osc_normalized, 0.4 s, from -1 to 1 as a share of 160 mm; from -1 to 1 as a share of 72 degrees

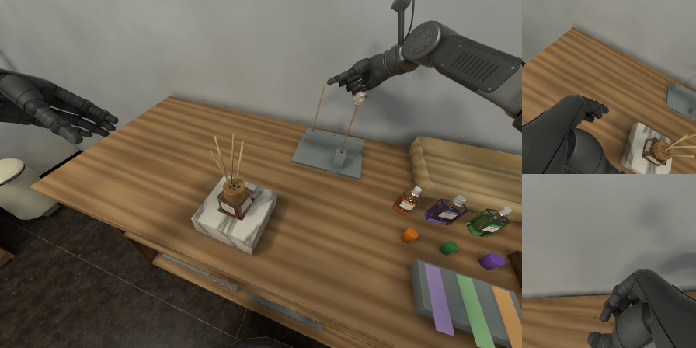R 748 -265 216, 25 81 -53, 81 -47 -35, 9, tips 20 12 124, 20 39 114, 5 34 93, -10 40 66, -21 40 59. L 468 237 269, -13 -75 -64, -92 -15 36, 96, tips 15 12 123, 21 -106 124, 4 -106 125, -13 -107 122, -28 -104 102. Base. Head -4 36. Camera 168 -7 458, 69 -6 -72, -8 -100 1

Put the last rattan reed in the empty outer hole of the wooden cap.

[0.092, 0.083, -0.134, 0.000, 0.000, 0.000, 0.81, 0.000, 0.000, 0.000, 0.000, 0.000, 0.000, 0.000, 0.000, 0.000, 0.000, 0.000, 0.000, 0.000, 0.000, 0.000, 0.000, 0.000, 0.000, 0.000, 0.000, 0.000, -1.00, 0.000, 0.000, 0.000, 0.000, 0.000, 0.000, 0.000, 0.000, 0.000, 0.000, 0.000, 0.000, 0.000, 0.000, 0.000, 0.000, 0.000, 0.000, 0.000, 0.000]
